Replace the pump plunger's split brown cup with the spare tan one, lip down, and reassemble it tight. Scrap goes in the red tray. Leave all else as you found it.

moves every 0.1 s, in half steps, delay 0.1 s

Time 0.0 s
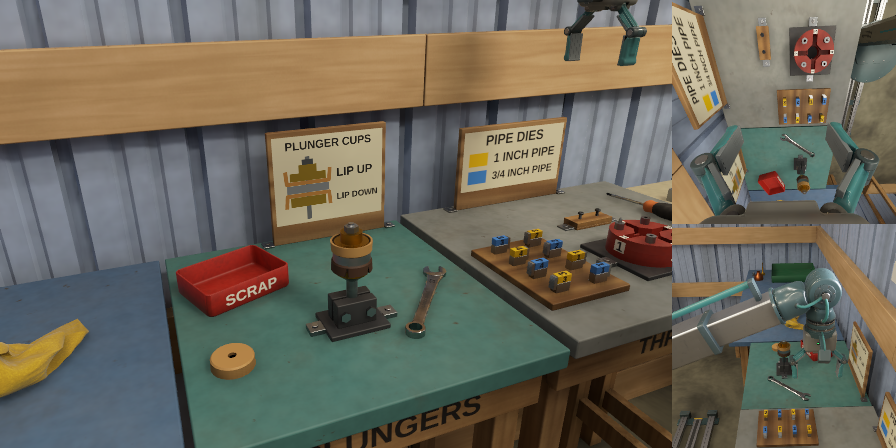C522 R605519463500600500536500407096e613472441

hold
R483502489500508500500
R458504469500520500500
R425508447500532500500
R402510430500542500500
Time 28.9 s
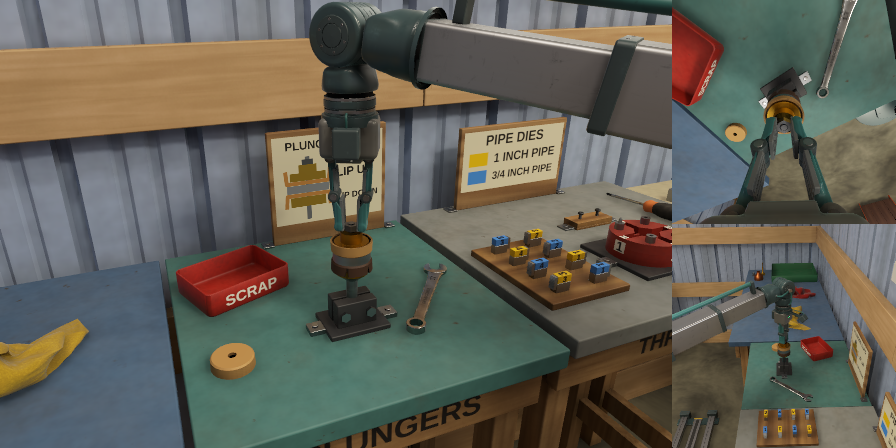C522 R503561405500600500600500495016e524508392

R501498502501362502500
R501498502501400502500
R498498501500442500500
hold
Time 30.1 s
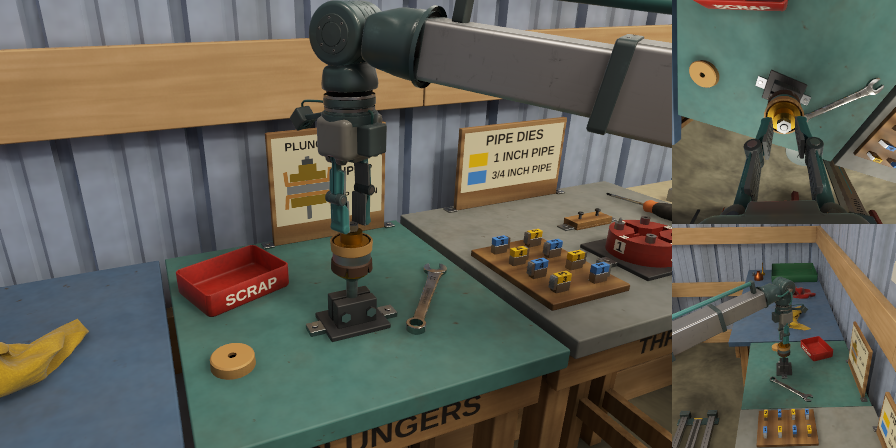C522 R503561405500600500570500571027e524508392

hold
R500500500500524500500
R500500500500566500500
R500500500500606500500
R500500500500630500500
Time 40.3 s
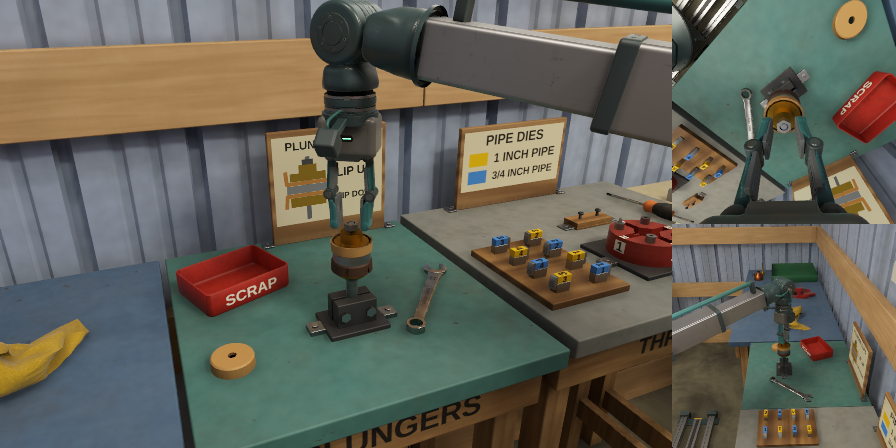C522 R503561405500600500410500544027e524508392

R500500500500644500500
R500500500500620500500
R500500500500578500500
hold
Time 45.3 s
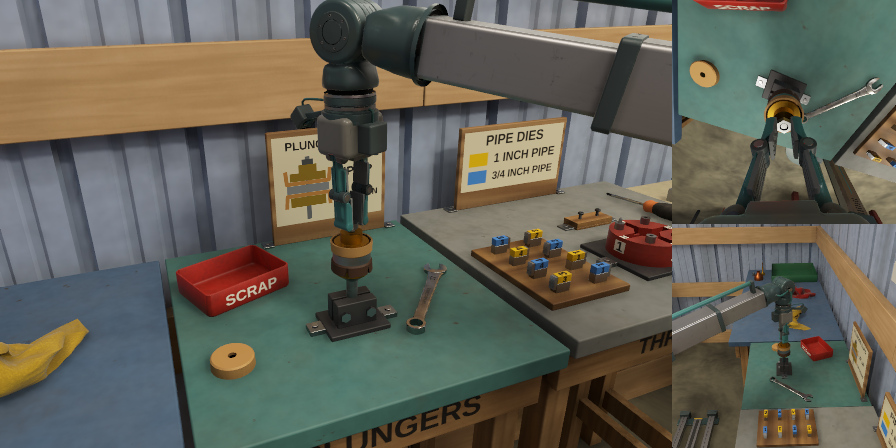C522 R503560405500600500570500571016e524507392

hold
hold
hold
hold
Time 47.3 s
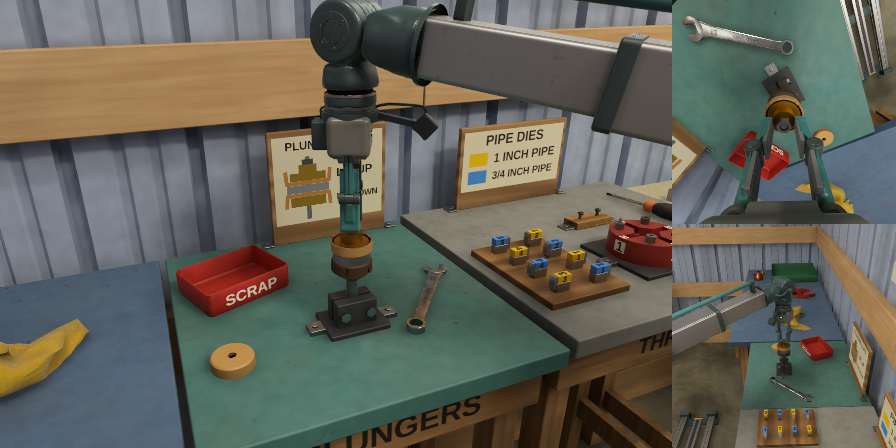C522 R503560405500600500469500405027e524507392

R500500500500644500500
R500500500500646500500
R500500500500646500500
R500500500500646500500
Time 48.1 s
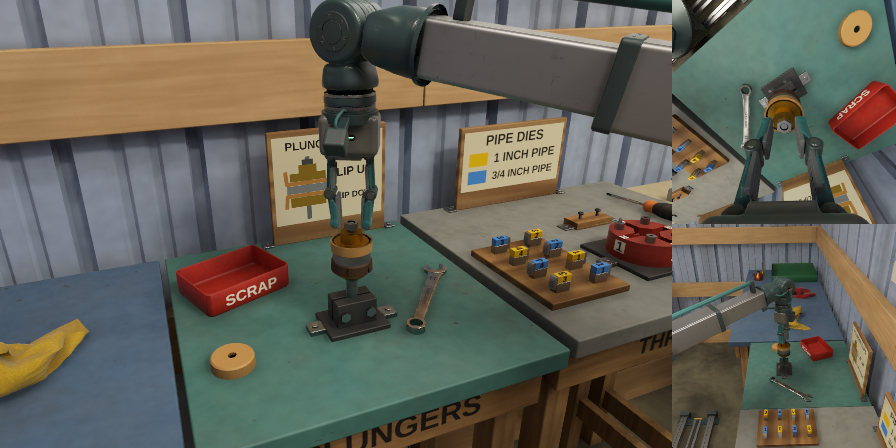C522 R503560405500600500403500525027e524507392

R500500500498644501500
R500500500498646501500
R500500500500622500500
R500500500500578500500
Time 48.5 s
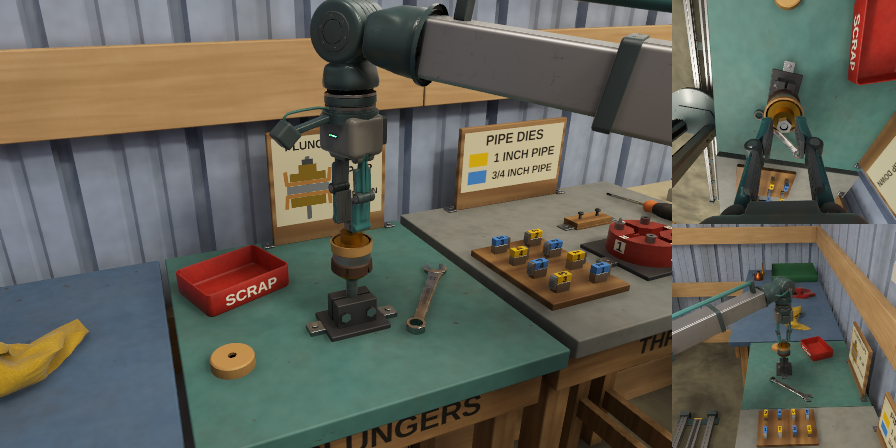C522 R503560405500600500458500591027e524507392

hold
hold
R500500500500504500500
hold
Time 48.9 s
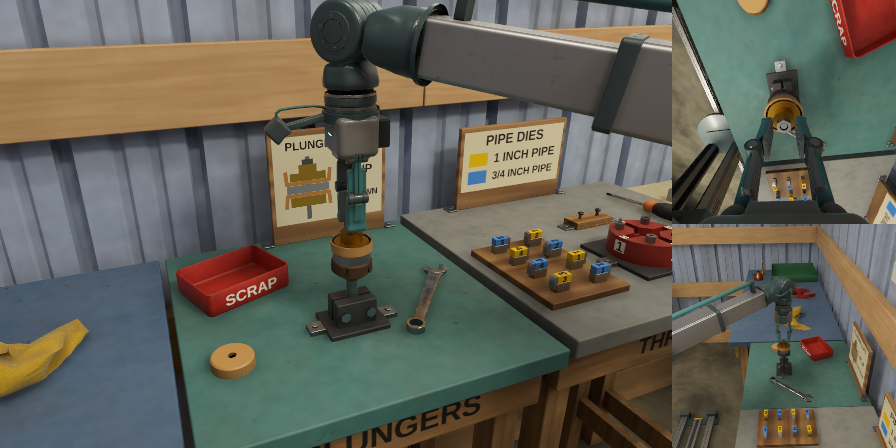C522 R503560405500600500474500596027e524507392

hold
R500500500500500500473
hold
hold
hold
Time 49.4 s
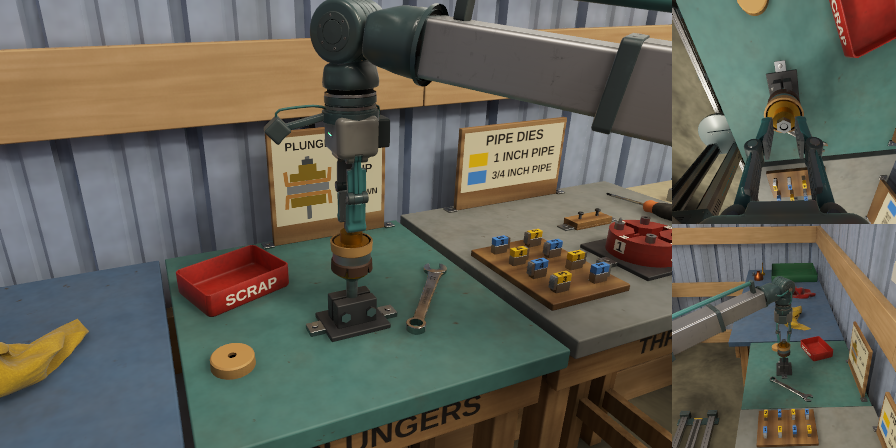C522 R503560405500600500474500597024e524507392

hold
hold
R500500500500492500500
R500500500500454500500
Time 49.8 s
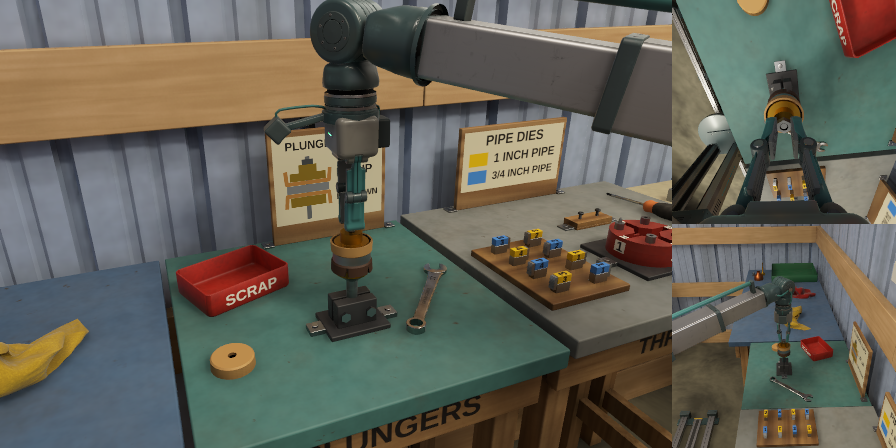C522 R503560405500600500474500596016e524507392

R500500500500408500500
R500500500500374500500
R500500500500358500500
R500498500500352500500
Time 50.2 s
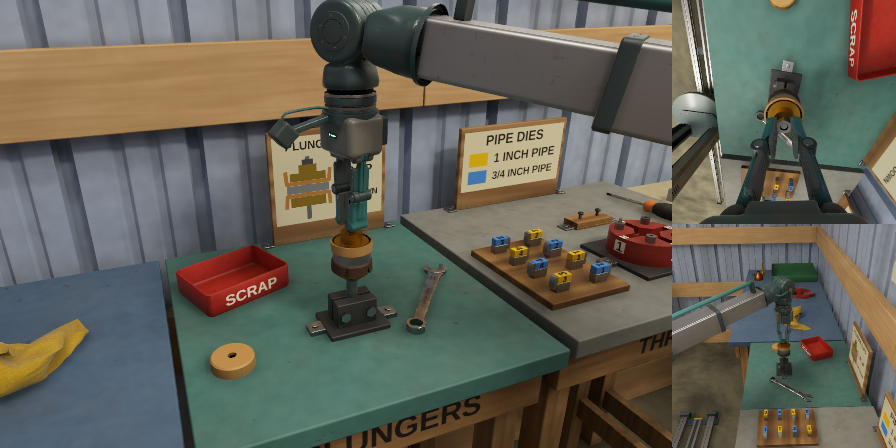C522 R503560405500600500439500579016e524507392

R500498500500350500500
R500498500500350500500
R500498500500350500500
R500498500500350500500
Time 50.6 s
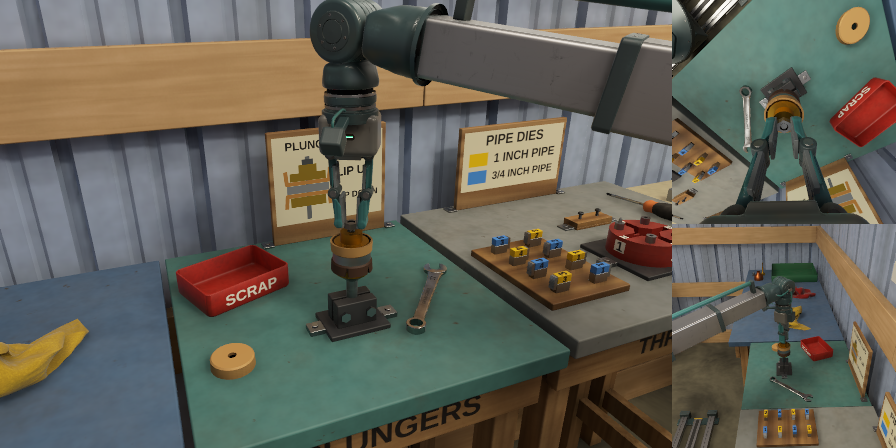C522 R503560405500600500400500499016e524507392

R500498500500350500500
R502498499500350500500
R502498499500350500500
R502498499500350500500
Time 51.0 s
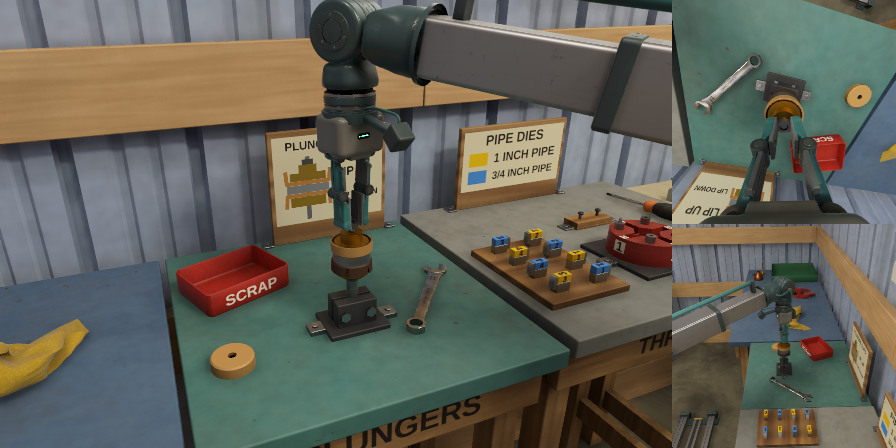C522 R503560405500600500434500425016e524507392

R502498499500350500500
R502496499500350500500
R502496499500350500500
R502496499500350500500
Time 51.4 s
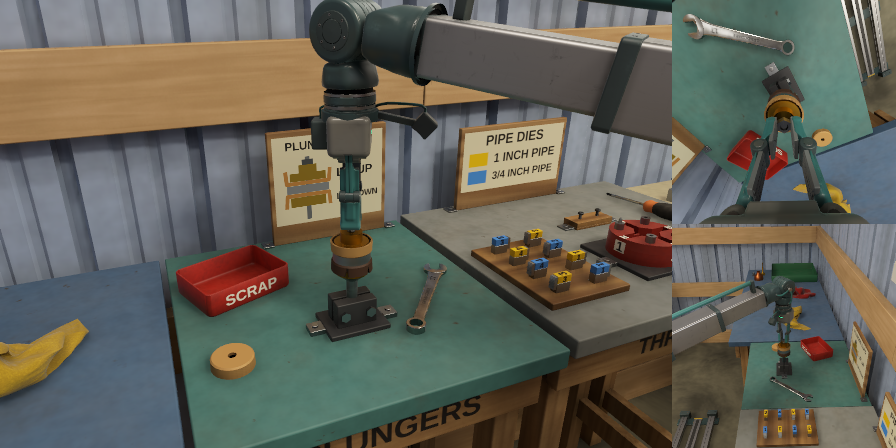C522 R503560405500600500511500401016e524507392

R502496499500348500500
R502496499500348500500
R502496499500356500500
R502496499500396500500
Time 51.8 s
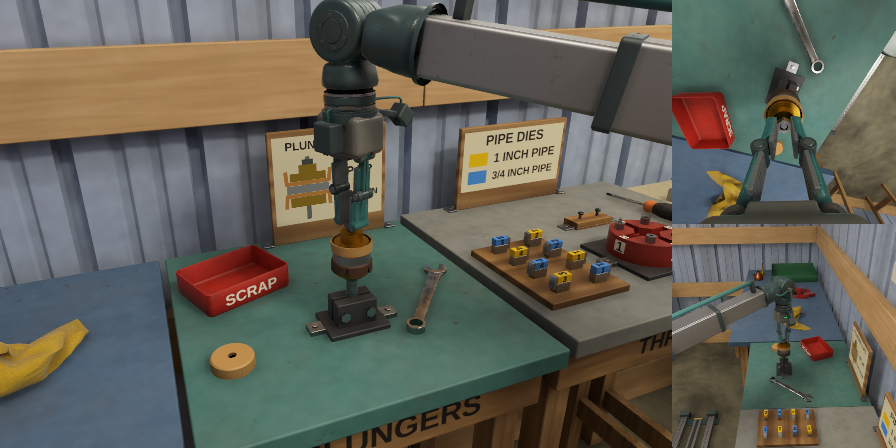C522 R503560405500600500575500434016e524507392

hold
R500500500500476500500
hold
hold
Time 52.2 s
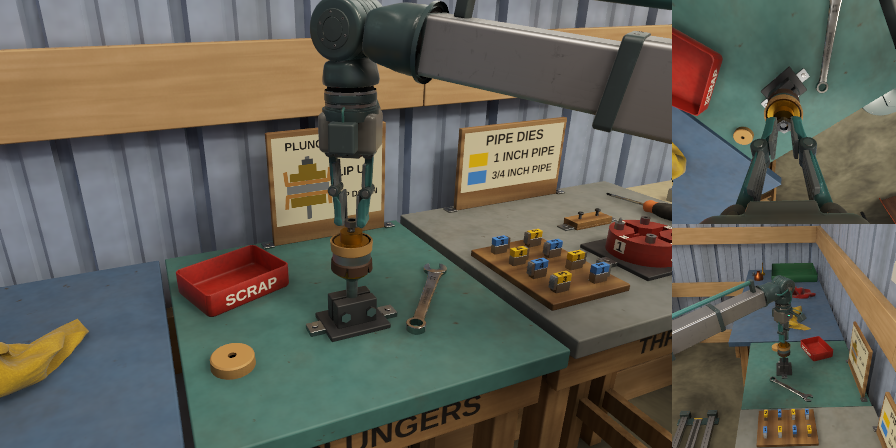C522 R503560405500600500596500473016e524507391

hold
hold
R500494500
R499486498
R492470486500494500500
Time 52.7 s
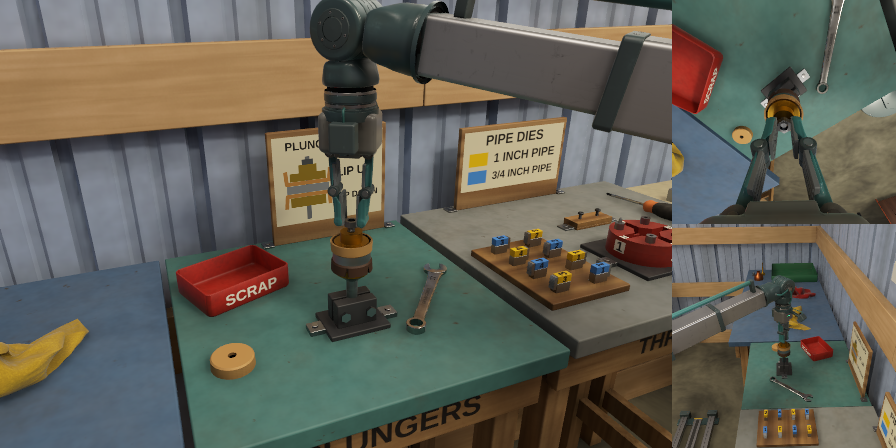C522 R503560405500600500597500474016e524507391

R481462469500484500500
R464484442500468500500
R449520421500452500500
R447566415500444500500
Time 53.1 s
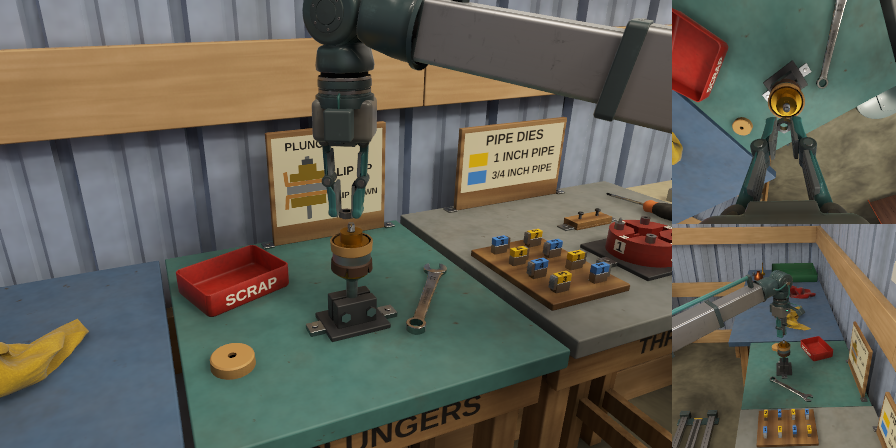C522 R500555399500600500599500485016e520504385

R449598421500440500500
R454614429500440500500
R457622435498440501500
R463624441498444501500
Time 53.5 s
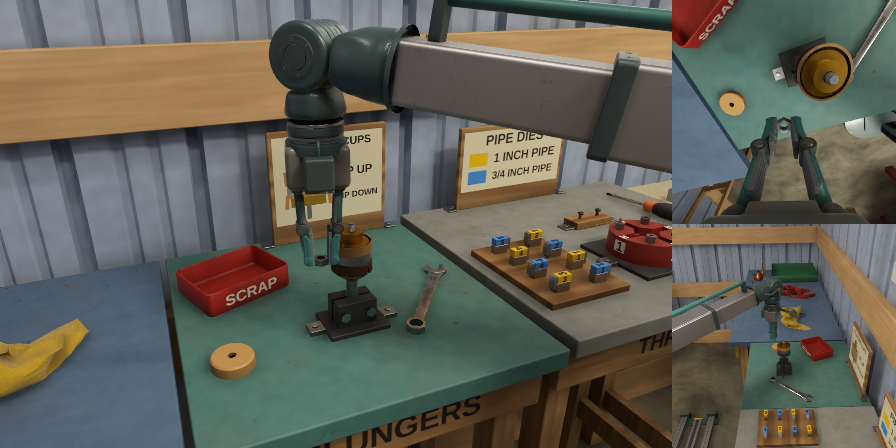C522 R492568388500600500599500514016e514514376

R468622449498452501500
R479608466501468502500
R488590482
R495568491
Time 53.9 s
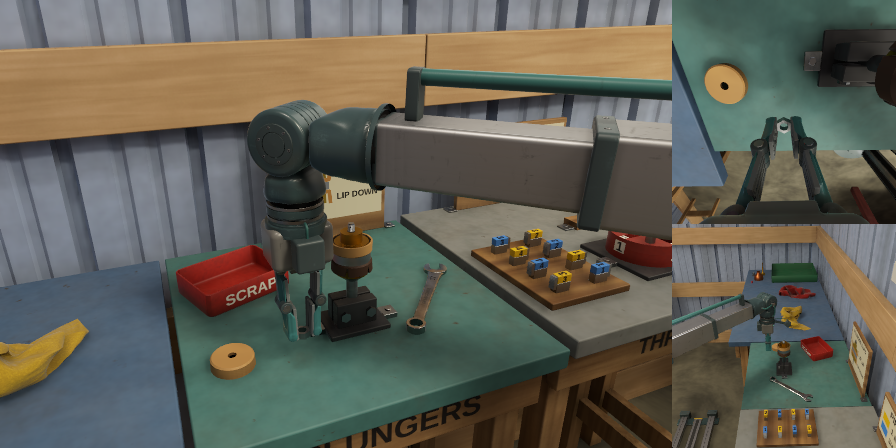C522 R487588379500600500591500540016e510531369

R499550498500498500500
R500530500
hold
hold
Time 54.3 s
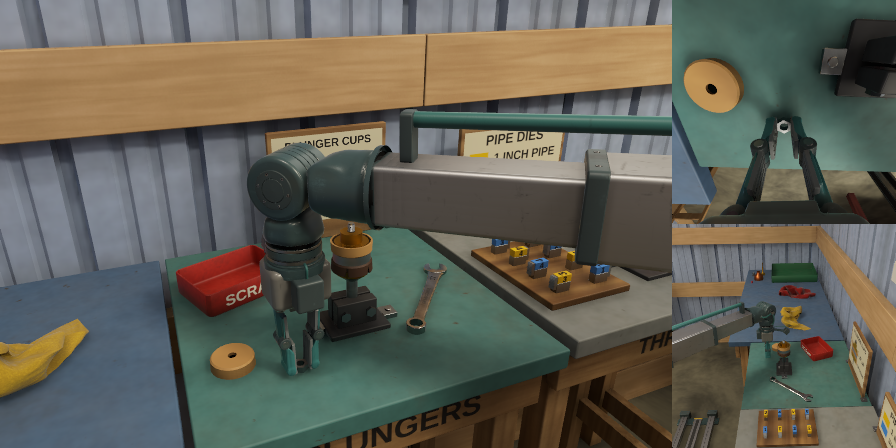C522 R486597378500600500590500543016e509540368

hold
R500502500500500500511
hold
hold
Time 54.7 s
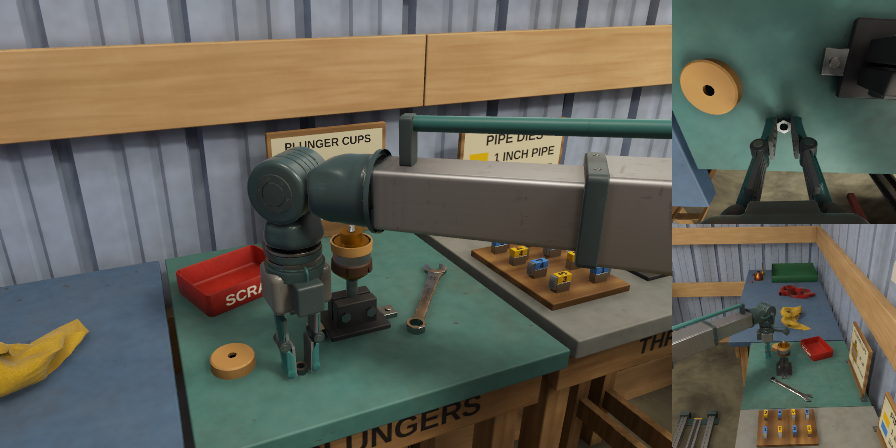C522 R486598378500600500590500543025e509540368

hold
R500494500
R500468500
R501438502500500500540
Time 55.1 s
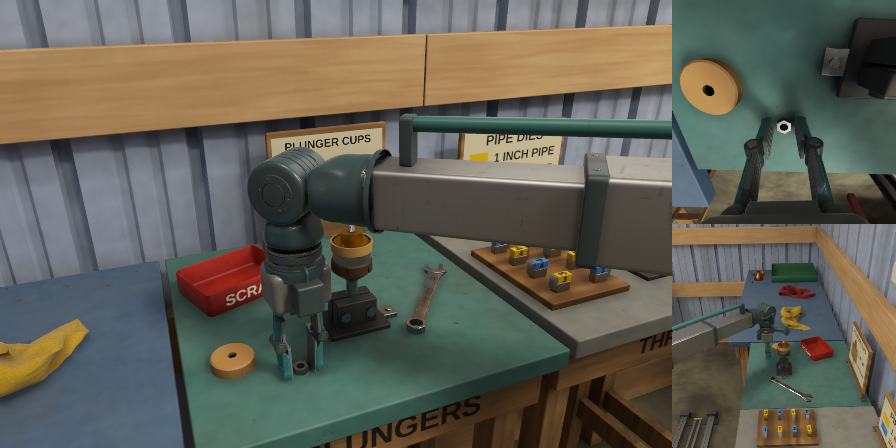C522 R486597378500600500590500543027e509540368

R508406510500500500540
R513386520500500500540
R522376531500500500540
R528374542500500500536
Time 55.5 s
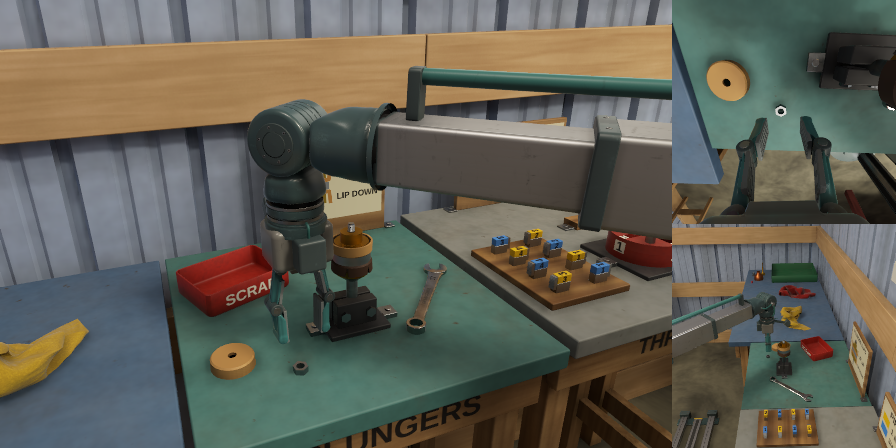C522 R487583380500600500590500543046e510529369

R531374549
R535380556
R544396567
R553420583
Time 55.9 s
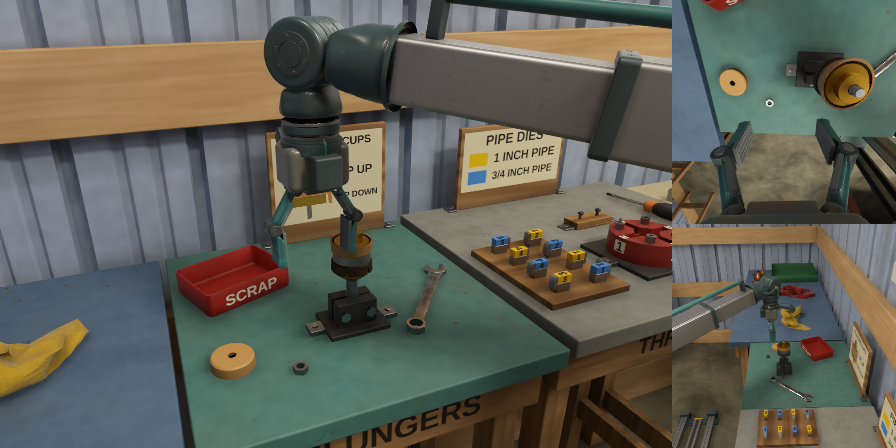C522 R493560390499600500590500543076e516507378

R559464591
R556506590
R541548562
R522572536
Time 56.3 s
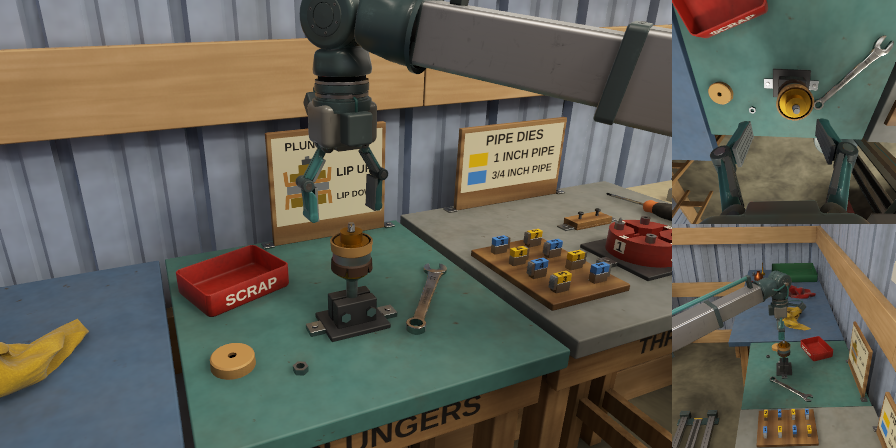C522 R502558403500600500590500543076e523505390

R508572514
R502560504
R500538500
hold
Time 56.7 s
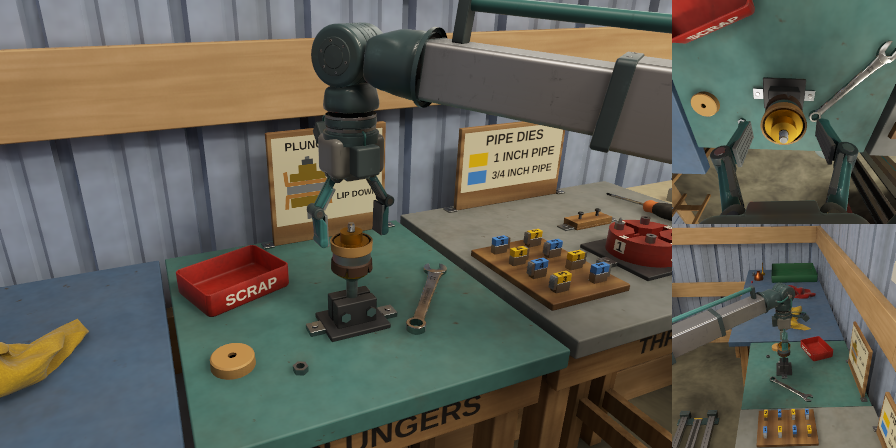C522 R503568405500600500590500543076e524513392

hold
R500500500500500500476
hold
hold
